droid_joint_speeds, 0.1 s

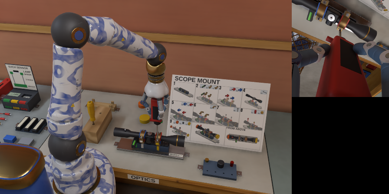R joints 15 9 -23 117 3 55 55, 360 -220 236, -1 -2 -100, -6 -100 2, 41, tips 0 -25 146, 26 17 146, -25 16 146. Torso joints 577. Base. Camera -491 -384 915, 80 19 -57, 22 -98 -3

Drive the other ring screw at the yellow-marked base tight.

[0.01, 0.02, 0.00, 0.01, 0.01, -0.03, -0.01, 0.81, 0.000, 0.000, 0.000, 0.000, 0.000, 0.000, 0.000, 0.000, 0.000, -0.001, 0.000, 0.000, 0.00]
